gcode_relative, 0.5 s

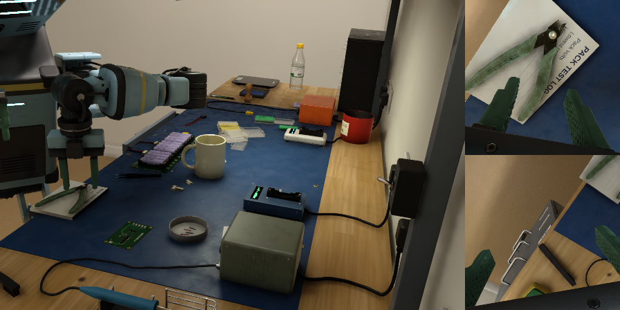R 452 -33 199, 0 0 -100, 0 100 0, 110. L 414 163 51, 1 1 -100, 31 95 1, 50. Camera 1350 3 503, -80 47 -38, 49 87 6

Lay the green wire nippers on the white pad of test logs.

T2 G91 G1 X-36.3 Y35.0 Z69.5 A-0.1 B-0.2 C0.0 S110.0
